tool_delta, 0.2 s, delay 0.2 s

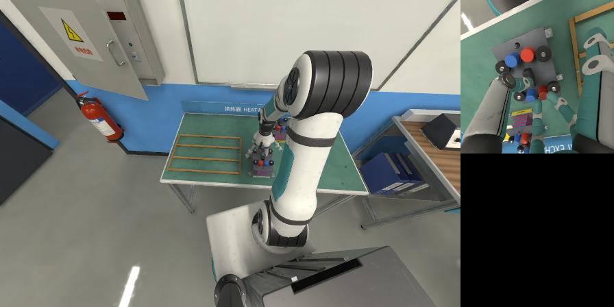R 177 692 515, 6 100 2, -22 0 98, 34, tips 0 -25 146, 104 -34 136, 15 20 147, -14 20 146, -104 -34 137. Base. Camera 828, 0 82 58, 100 0 0

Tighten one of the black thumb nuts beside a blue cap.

R467447504501521498501t500501500i508497494m500500500r500500500l492497493 B500500500
